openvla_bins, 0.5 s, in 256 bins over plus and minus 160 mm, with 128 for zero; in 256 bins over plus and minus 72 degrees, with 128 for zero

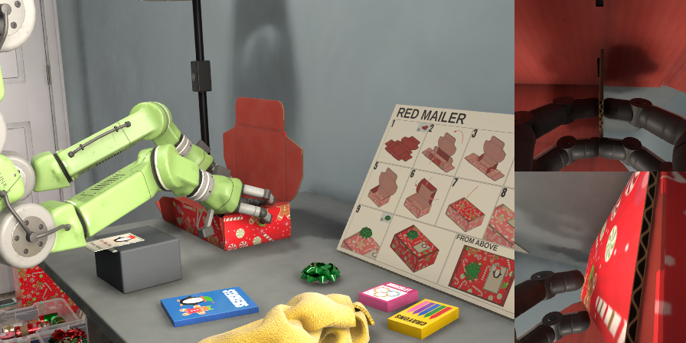R 10 84 1411, 73 36 59, -66 11 75, 21, tips 19 -20 130, 18 17 128, -18 4 127, -18 -17 127. L -71 53 1611, 62 64 46, -49 -14 86, 0, tips 19 7 130, 18 -6 132, -18 -5 130, -18 4 129. Base. Camera 1169, -5 -98 -19

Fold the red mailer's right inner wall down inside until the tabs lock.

129 126 128 128 127 128 29 128 136 128 128 132 130 128 128 131 128 123 130 128 128 128 128 128 128 0 128 128 128 128 128 128 128 128 128 128 128 128 128 128 128
